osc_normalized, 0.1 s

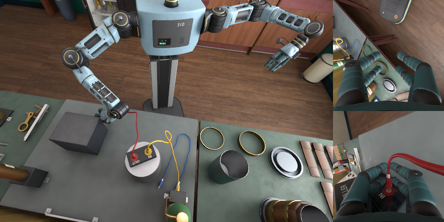R 328 -440 61, -33 -63 -70, 24 66 -71, 3, tips 18 -9 133, 19 10 132, -19 13 131, -19 -12 131. L 281 547 289, 11 -49 -86, -30 81 -50, 34, tips 18 25 131, 19 -25 131, -19 -25 131, -19 25 131. Base. Camera 823 -171 846, -52 13 -85, 17 98 4

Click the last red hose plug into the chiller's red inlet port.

[0.010, -0.003, 0.000, 0.000, 0.000, 0.000, 1.00, 0.000, 0.000, 0.000, 0.000, 0.000, 0.000, 0.000, 0.000, 0.000, 0.000, 0.000, 0.000, 0.000, 0.000, 0.000, 0.000, 0.000, 0.000, 0.39, 0.000, 0.000, 0.000, 0.000, 0.000, 0.000, 0.000, 0.000, 0.000, 0.000, 0.000, 0.000, 0.000, 0.000, 0.000]
